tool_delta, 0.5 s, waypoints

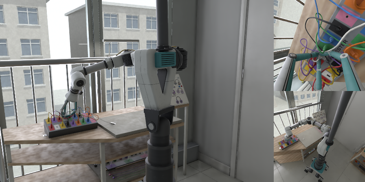R -481 434 1461, -43 86 28, 46 48 -75, 3, tips 0 -7 197, 8 3 197, -8 3 198. Base. Camera 533, 0 18 98, 100 1 0

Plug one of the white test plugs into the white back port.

R500500499500500500520t500489503i508506502m492507502 B500500500
